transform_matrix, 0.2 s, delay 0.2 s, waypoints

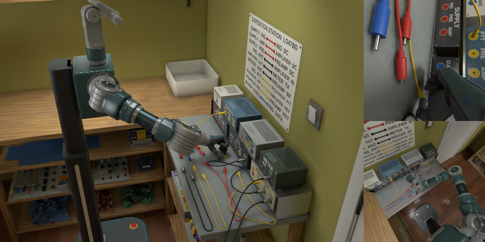R 586 -100 12, 54 -45 -71, 64 76 0, 9, tips 18 30 106, 18 65 107, 7 43 74, -10 40 66, -22 39 60. Base. Camera 72 -1411 1031, 19 84 -51, 97 -23 -1
matrix: -0.539 0.644 0.542 0.586 0.458 0.765 -0.453 -0.100 -0.707 0.004 -0.707 0.012; gripper: 0.009; thumb: 0.018 0.030 0.106; index: 0.018 0.065 0.107; middle: 0.007 0.043 0.074; ring: -0.010 0.040 0.066; little: -0.022 0.039 0.060
base: 0.000 0.000 0.000

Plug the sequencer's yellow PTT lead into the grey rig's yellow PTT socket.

matrix: -0.540 0.643 0.543 0.585 0.457 0.766 -0.452 -0.099 -0.707 0.004 -0.707 0.006; gripper: 0.010; thumb: 0.018 0.029 0.106; index: 0.017 0.065 0.107; little: -0.021 0.039 0.059
